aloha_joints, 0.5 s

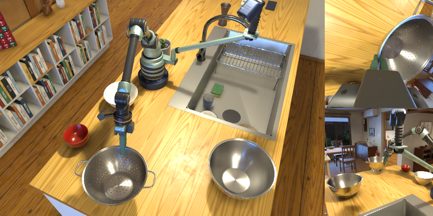R joints -14 38 79 42 -90, 563 145 1071, 35 9 -93, 90 23 36, 6. Camera 999 521 1968, -59 -28 -76, -42 91 -1
[-0.251, 0.669, 1.381, 0.726, -1.571, 0.08]

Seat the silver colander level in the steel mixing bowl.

[-0.301, 0.639, 1.365, 0.759, -1.568, 0.00]
